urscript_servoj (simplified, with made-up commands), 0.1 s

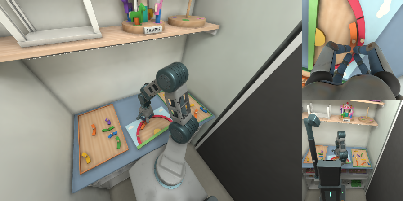R joints 51 -69 18 132 1 30 29, 446 -42 70, 1 -1 -100, 98 -21 1, 17, tips 0 -20 156, 16 0 155, 0 16 154, -15 0 154. Torso joints 571. Base. Camera 12 128 784, 62 -30 -73, -44 -90 0
servoj([0.8865, -1.1956, 0.3200, 2.2956, 0.0103, 0.5185, 0.5107])
rq_move(228)
set_thumb([0.000, -0.020, 0.156])
set_index([0.016, 0.000, 0.155])
set_middle([0.000, 0.016, 0.154])
set_ring([-0.015, 0.000, 0.154])
set_torso([0.571])
set_base([0.000, 0.000, 0.0000])

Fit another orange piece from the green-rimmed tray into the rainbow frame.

servoj([0.9826, -1.1509, 0.2990, 2.3284, 0.0030, 0.5126, 0.3561])
rq_move(244)
set_thumb([0.000, -0.014, 0.154])
set_index([0.008, 0.000, 0.152])
set_middle([0.000, 0.008, 0.151])
set_ring([-0.007, 0.000, 0.151])
set_base([0.000, 0.000, 0.0001])
